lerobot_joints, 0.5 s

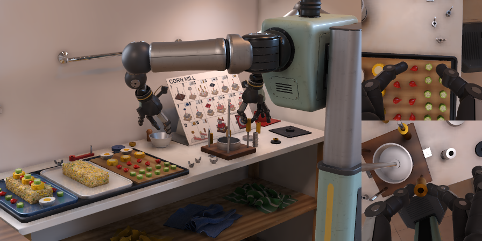R joints 105 42 -120 131 -73 -18 -72, 438 -221 137, 24 -10 -97, -37 -93 1, 13, tips 0 -17 144, 23 80 145, 0 13 146, -23 78 145. L joints 88 46 -97 92 -60 20 131, 559 147 156, -5 -50 -86, -99 14 -3, 43, tips 0 32 145, 23 -102 129, 0 -30 146, -23 -103 129. Torso joints 756. Base. Camera -925 1640 748, 66 -71 -26, -73 -68 0
{"right_j1.pos": 105.5, "right_j2.pos": 42.1, "right_j3.pos": -120.2, "right_j4.pos": 131.5, "right_j5.pos": -72.7, "right_j6.pos": -18.4, "right_j7.pos": -71.9, "right_grip.pos": 10, "right_thumb_x.pos": 0.0, "right_thumb_y.pos": -17.4, "right_thumb_z.pos": 144.4, "right_index_x.pos": 23.0, "right_index_y.pos": 80.3, "right_index_z.pos": 144.6, "right_middle_x.pos": 0.0, "right_middle_y.pos": 13.1, "right_middle_z.pos": 146.2, "right_ring_x.pos": -23.0, "right_ring_y.pos": 78.4, "right_ring_z.pos": 144.7, "left_j1.pos": 87.6, "left_j2.pos": 45.9, "left_j3.pos": -97.2, "left_j4.pos": 91.8, "left_j5.pos": -60.5, "left_j6.pos": 20.5, "left_j7.pos": 131.0, "left_grip.pos": 34, "left_thumb_x.pos": 0.0, "left_thumb_y.pos": 31.5, "left_thumb_z.pos": 144.9, "left_index_x.pos": 23.0, "left_index_y.pos": -102.3, "left_index_z.pos": 129.4, "left_middle_x.pos": 0.0, "left_middle_y.pos": -29.6, "left_middle_z.pos": 146.4, "left_ring_x.pos": -23.0, "left_ring_y.pos": -102.6, "left_ring_z.pos": 129.0, "t1.pos": 756.4, "forward.pos": 0.0, "left.pos": 0.0, "turn_left.pos": 0.0}

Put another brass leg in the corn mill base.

{"right_j1.pos": 99.3, "right_j2.pos": 40.8, "right_j3.pos": -122.8, "right_j4.pos": 127.5, "right_j5.pos": -68.5, "right_j6.pos": -24.7, "right_j7.pos": -74.8, "right_grip.pos": 0, "right_thumb_x.pos": 0.0, "right_thumb_y.pos": -5.8, "right_thumb_z.pos": 140.3, "right_index_x.pos": 23.0, "right_index_y.pos": 80.2, "right_index_z.pos": 144.7, "right_middle_x.pos": 0.0, "right_middle_y.pos": -4.7, "right_middle_z.pos": 138.6, "right_ring_x.pos": -23.0, "right_ring_y.pos": 78.2, "right_ring_z.pos": 144.8, "left_j1.pos": 87.6, "left_j2.pos": 45.9, "left_j3.pos": -97.1, "left_j4.pos": 91.8, "left_j5.pos": -60.5, "left_j6.pos": 20.5, "left_j7.pos": 131.0, "left_grip.pos": 35, "left_thumb_x.pos": 0.0, "left_thumb_y.pos": 31.8, "left_thumb_z.pos": 144.6, "left_index_x.pos": 23.0, "left_index_y.pos": -102.2, "left_index_z.pos": 129.6, "left_middle_x.pos": 0.0, "left_middle_y.pos": -30.0, "left_middle_z.pos": 146.5, "left_ring_x.pos": -23.0, "left_ring_y.pos": -102.7, "left_ring_z.pos": 128.9, "t1.pos": 755.8, "forward.pos": 0.0, "left.pos": 0.0, "turn_left.pos": 0.0}
